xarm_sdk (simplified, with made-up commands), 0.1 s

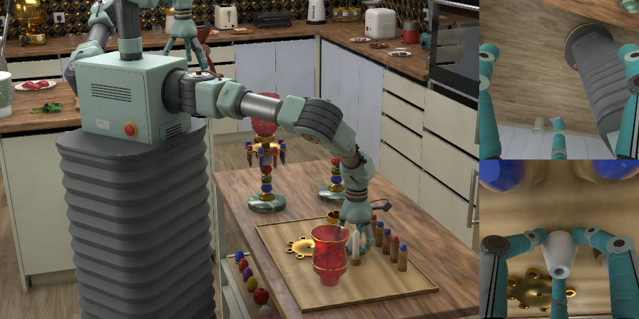R 228 -593 24, 0 0 -100, -98 -19 0, 34, tips 0 -25 146, 22 12 145, -22 13 146. L 432 135 449, 0 0 -100, 0 -100 0, 142, tips 0 82 147, 71 -41 147, -71 -41 147. Base. Camera -1266 -1237 883, 77 53 -34, 55 -83 -4
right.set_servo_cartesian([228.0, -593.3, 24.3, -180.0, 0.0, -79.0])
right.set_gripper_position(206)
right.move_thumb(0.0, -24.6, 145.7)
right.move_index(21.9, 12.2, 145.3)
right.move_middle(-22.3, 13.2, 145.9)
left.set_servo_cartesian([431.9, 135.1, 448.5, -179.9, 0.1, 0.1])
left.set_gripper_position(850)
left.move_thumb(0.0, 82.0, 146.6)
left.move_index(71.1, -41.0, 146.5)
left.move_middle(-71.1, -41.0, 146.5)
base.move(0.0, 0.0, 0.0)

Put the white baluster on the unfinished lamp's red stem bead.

right.set_servo_cartesian([227.7, -592.4, 29.5, -180.0, 0.0, -79.0])
right.set_gripper_position(117)
right.move_thumb(0.0, -17.7, 143.4)
right.move_index(13.8, 8.1, 142.2)
right.move_middle(-13.0, 6.7, 142.4)
left.set_servo_cartesian([432.0, 135.2, 448.5, -180.0, 0.1, 0.1])
base.move(-0.2, 0.0, 0.0)
